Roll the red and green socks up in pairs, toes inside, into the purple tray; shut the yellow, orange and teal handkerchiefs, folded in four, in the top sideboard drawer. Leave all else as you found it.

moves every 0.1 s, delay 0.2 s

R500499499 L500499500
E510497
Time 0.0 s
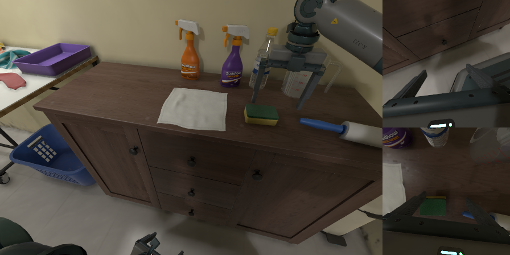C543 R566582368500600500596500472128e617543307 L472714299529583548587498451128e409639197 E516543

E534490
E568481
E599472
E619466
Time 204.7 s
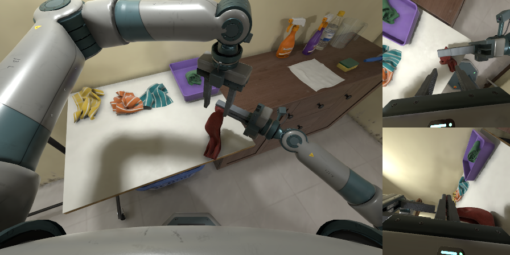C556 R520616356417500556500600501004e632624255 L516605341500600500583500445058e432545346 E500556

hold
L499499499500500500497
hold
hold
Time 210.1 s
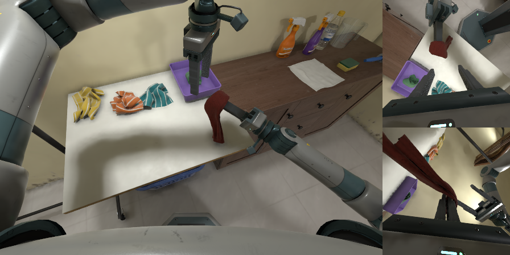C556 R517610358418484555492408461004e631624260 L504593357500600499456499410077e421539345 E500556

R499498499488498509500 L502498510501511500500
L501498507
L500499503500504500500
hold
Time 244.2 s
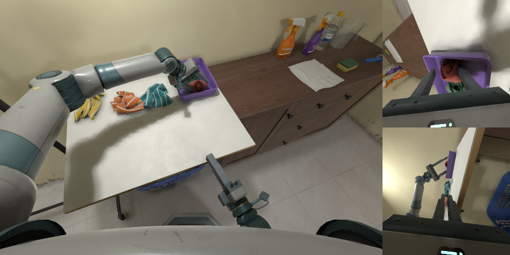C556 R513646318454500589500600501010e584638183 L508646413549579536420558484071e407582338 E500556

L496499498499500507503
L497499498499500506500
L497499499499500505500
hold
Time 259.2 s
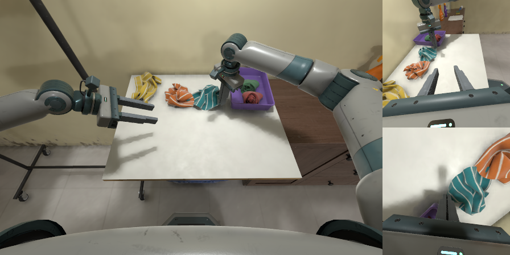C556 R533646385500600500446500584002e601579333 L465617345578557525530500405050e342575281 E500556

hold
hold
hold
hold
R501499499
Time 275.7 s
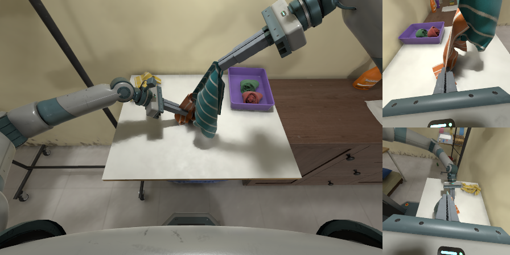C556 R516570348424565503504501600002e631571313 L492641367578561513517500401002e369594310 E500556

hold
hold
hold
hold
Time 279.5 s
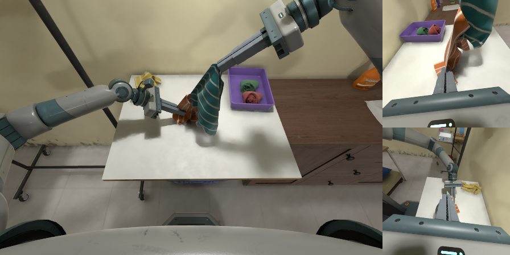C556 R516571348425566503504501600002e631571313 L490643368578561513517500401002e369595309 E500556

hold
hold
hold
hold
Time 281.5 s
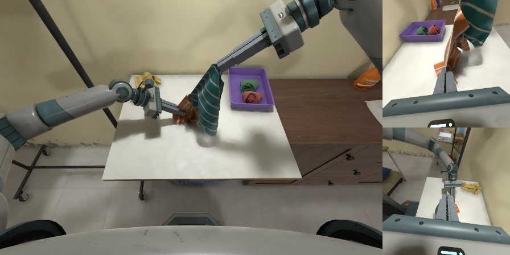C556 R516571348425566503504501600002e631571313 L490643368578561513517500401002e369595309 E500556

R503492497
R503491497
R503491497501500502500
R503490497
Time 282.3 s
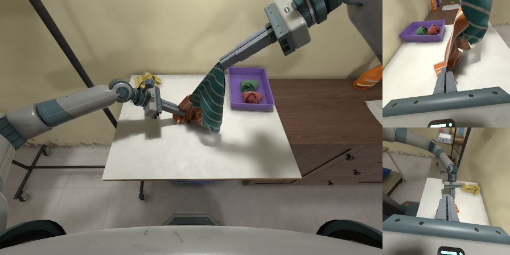C556 R517568347425566504505500600002e632569313 L490643368578561513517500401002e369595309 E500556

R503491497
R503490497500500502500
R503490497
R504489497
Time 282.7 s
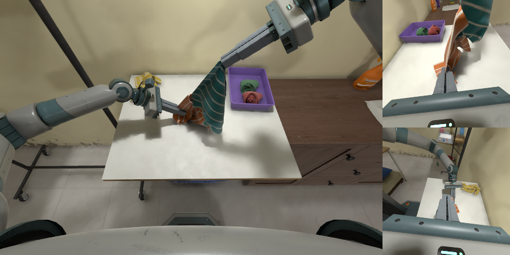C556 R518567347425566503504500600002e632569313 L490643368578561513517500401002e369595309 E500556

R504489497
R504489497
R504489497
R504488497
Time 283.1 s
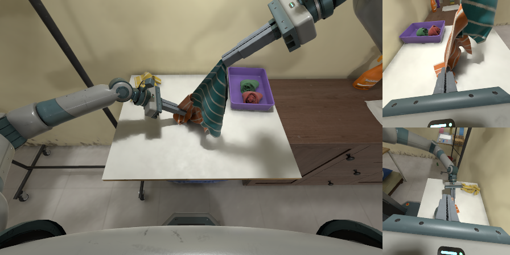C556 R518566347424565503505500600002e632568313 L490642368578561513517501401002e369595309 E500556

R504488497 L497506500499499501500
R504488497
R504487497
R505487496500499503500
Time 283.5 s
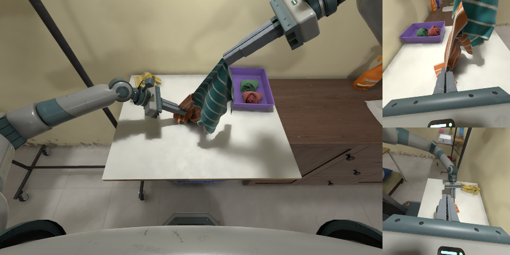C556 R519564346425566503505500600002e632567313 L491642368578561514517500401002e369595309 E500556

R505487496
R505487496
R500499499500500500500 L500499499500500500500
R499500500500500501500
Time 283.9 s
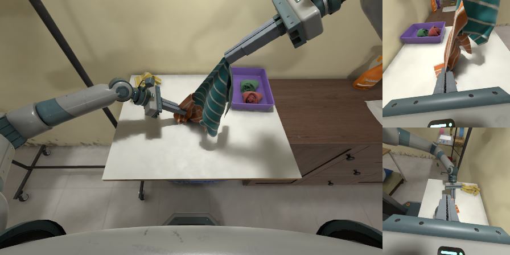C556 R519563346424565503504500600002e633567312 L491642368578561514517500401002e369595309 E500556

hold
hold
hold
hold
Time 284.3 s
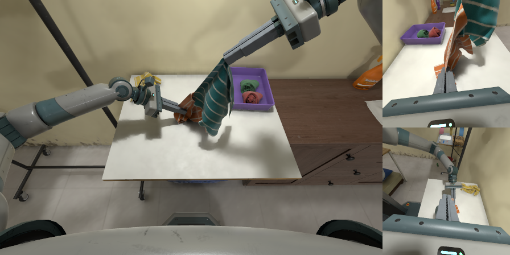C556 R519564346424565503504500600002e633568312 L491641368579560514517501401002e369594309 E500556

hold
hold
hold
hold
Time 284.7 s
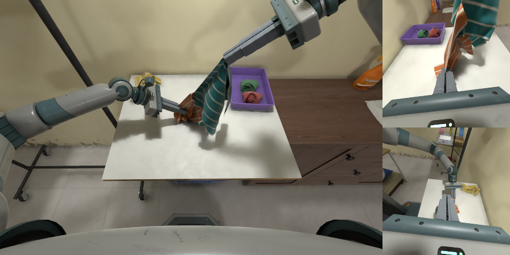C556 R519564346424565503504500600002e633568312 L491641368579560514517501401002e369594309 E500556

hold
hold
hold
hold
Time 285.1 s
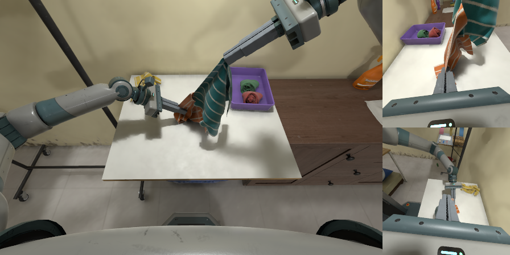C556 R519564346424565503504500600002e633568312 L491641368579560514517501401002e369594309 E500556

hold
hold
hold
hold
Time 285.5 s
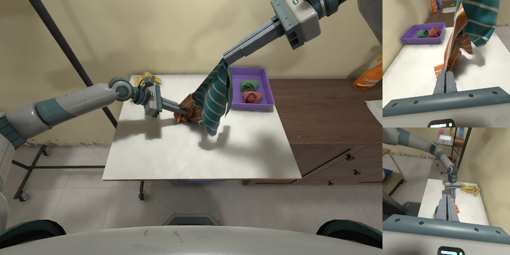C556 R519564346424565503504500600002e633568312 L491641368579560514517501401002e369594309 E500556

hold
hold
hold
hold
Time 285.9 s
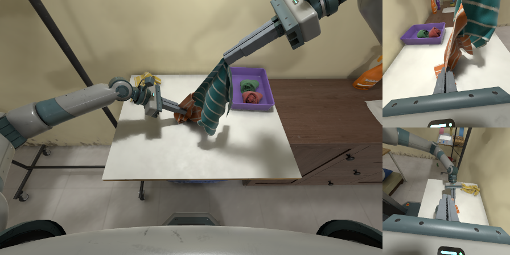C556 R519564346424565503504500600002e633568312 L491641368579560514517501401002e369594309 E500556

hold
hold
hold
hold
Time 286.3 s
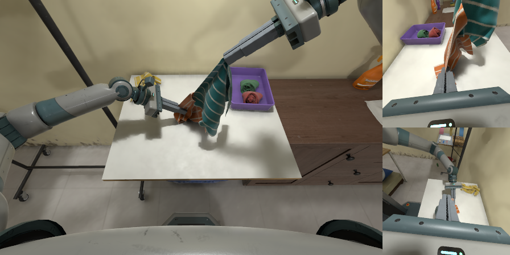C556 R519564346424565503504500600002e633568312 L491641368579560514517501401002e369594309 E500556

hold
hold
hold
hold
hold
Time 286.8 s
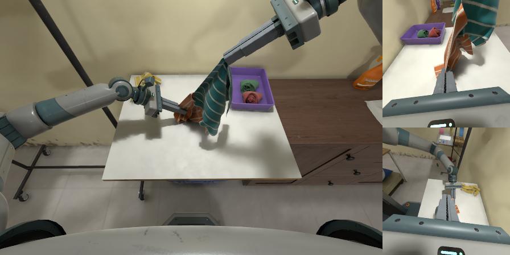C556 R519564346424565503504500600002e633568312 L491641368579560514517501401002e369594309 E500556

hold
hold
R502494498
R503492498500499502500
R503490497
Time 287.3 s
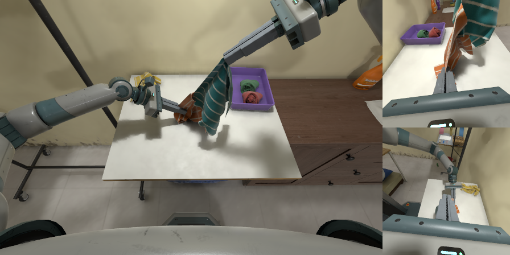C556 R519564346424565503504500600002e633568312 L491641368579560514517501401002e369594309 E500556

R504490497
R504490497
R504489497
R504489497
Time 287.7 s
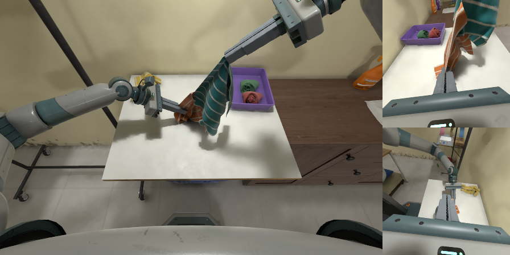C556 R519563346424564503504500600002e633567312 L491640368579560514517501401002e369594309 E500556

R504488497
hold
R503490497
hold
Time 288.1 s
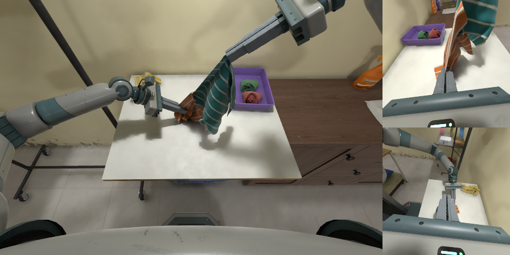C556 R520562346424565503504500600002e633567312 L492640368579560514516501401002e369594309 E500556

hold
hold
R503490497
R504488496
R505487496
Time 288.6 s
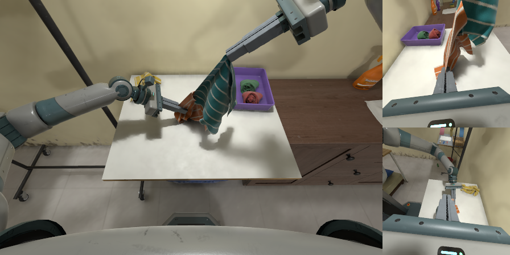C556 R520562346424565503504501600002e633566312 L492640368579560514516501401002e369594309 E500556

R505486496
R505485496
R505484496
R506484496
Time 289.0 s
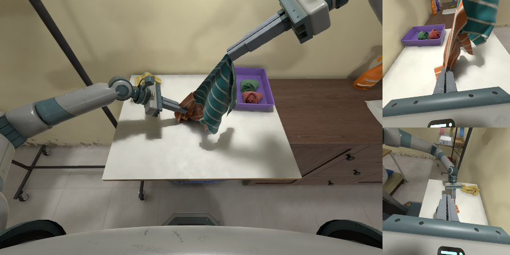C556 R520560345424565503504500600002e633566312 L492639368579559514516501401002e369594309 E500556

R506485496
R505486496
hold
hold
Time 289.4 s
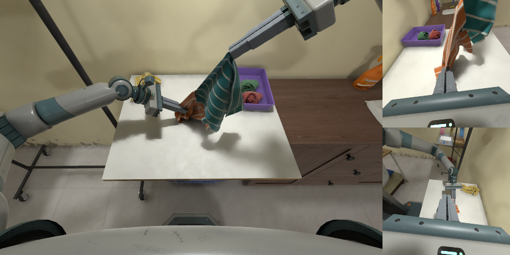C556 R521559345424565503504500600002e633565312 L492639368579559514516501401002e369594309 E500556

hold
hold
hold
hold
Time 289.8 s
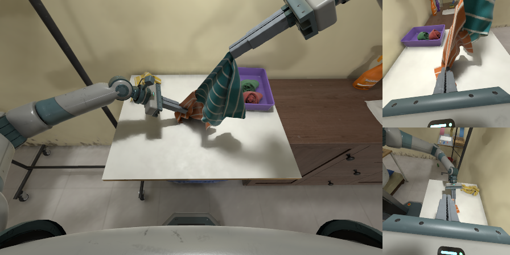C556 R521559345424565503504500600002e633565312 L492639368579559514516501401002e369594309 E500556

R504487497
R505486496
R506484496
R506484496
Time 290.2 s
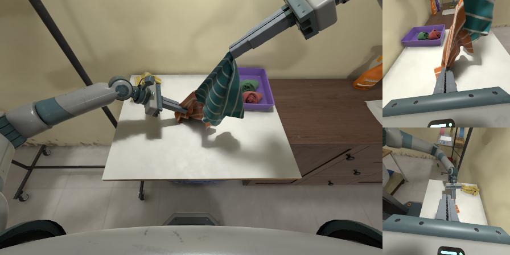C556 R521558345424565503504500600002e633564312 L492639368579559514516501401002e369594309 E500556

R506483496
R506483495
R506484495
R505484495
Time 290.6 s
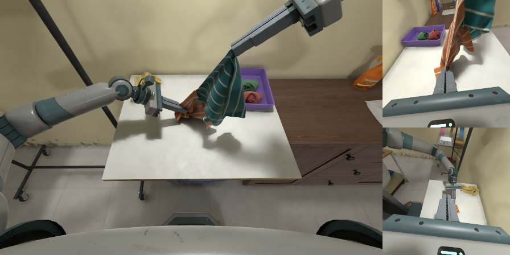C556 R522556344424565503504500600002e634563312 L492639368580559514516501401002e369594309 E500556

R505486496
hold
hold
hold
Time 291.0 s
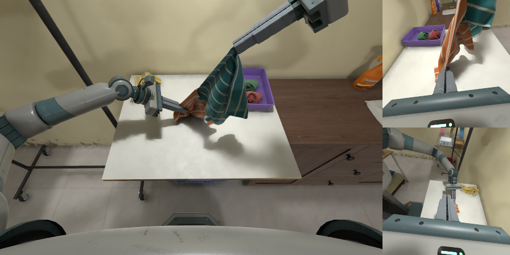C556 R522555344424565503504500600002e634563312 L492639368579559514516501401002e369594309 E500556

hold
hold
hold
hold
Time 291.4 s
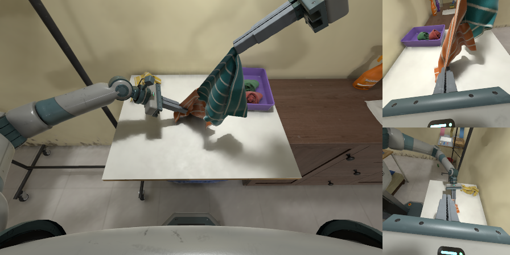C556 R522555344424565503504500600002e634563312 L492639368579559514516501401002e369594309 E500556

hold
hold
hold
hold
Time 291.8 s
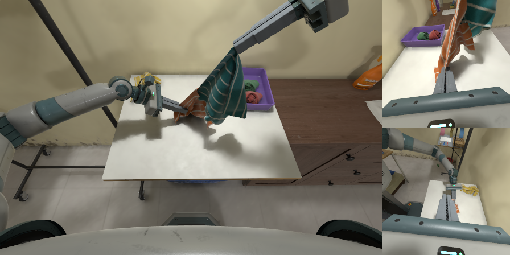C556 R522555344424565503504500600002e634563312 L492639368579559514516501401002e369594309 E500556

hold
hold
hold
hold
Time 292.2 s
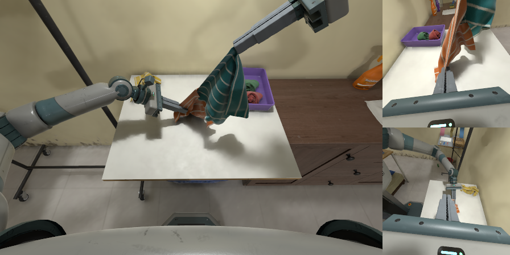C556 R522555344424565503504500600002e634563312 L492639368579559514516501401002e369594309 E500556

hold
hold
hold
hold
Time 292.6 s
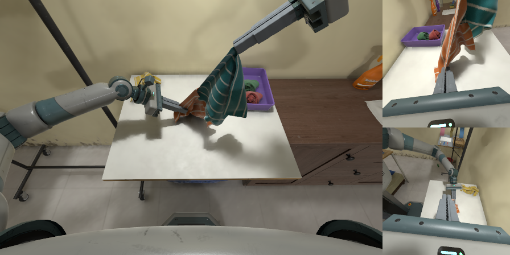C556 R522555344424565503504500600002e634563312 L492639368579559514516501401002e369594309 E500556

hold
R502494498
R500498500
R498501501
R498503501
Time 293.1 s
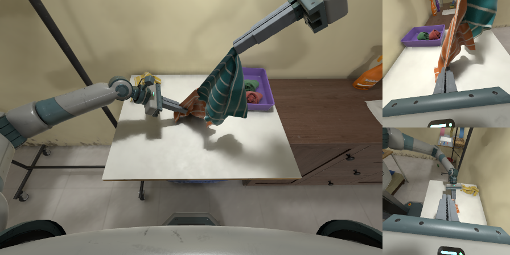C556 R522556344424565503504500600002e634563312 L492639368579559514516501401002e369594309 E500556

R497505501
R497506501
R497507501
R496509502
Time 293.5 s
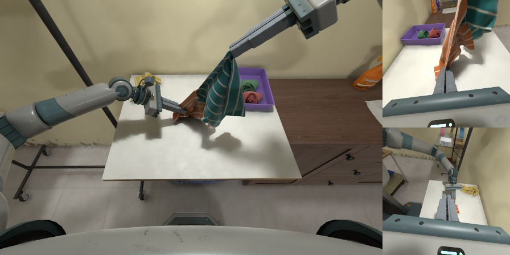C556 R520560345423564503504501600002e633566312 L491641368579560514517501401002e369594309 E500556

R496510502
R496510502
R497507501
hold
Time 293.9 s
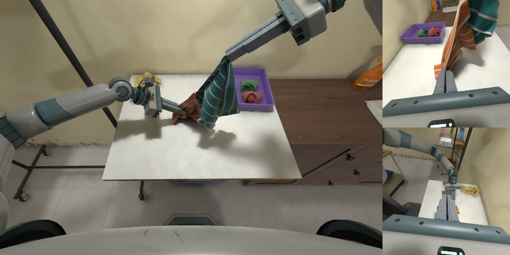C556 R519563346423564502504501600002e633568312 L491642368578561514517500401002e369595309 E500556

hold
hold
hold
hold
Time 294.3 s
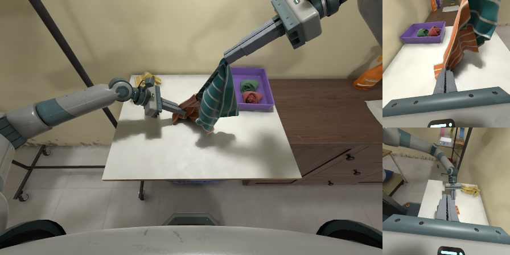C556 R519564346423564502504501600002e633569312 L491642368578561514517500401002e369595309 E500556

hold
R499498498
hold
hold
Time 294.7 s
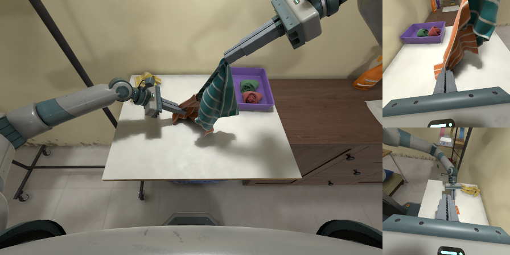C556 R519564346423564502504501600002e633569312 L491642368578561514517500401002e369595309 E500556

hold
hold
hold
hold
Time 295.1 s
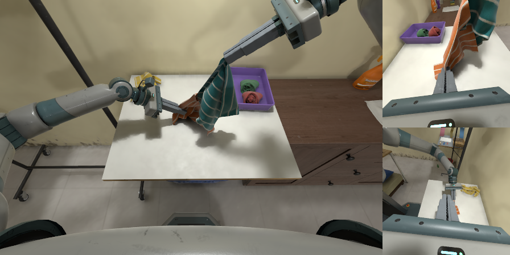C556 R518564346423564502504501600002e632569312 L491642368578561514517500401002e369595309 E500556

hold
hold
hold
hold
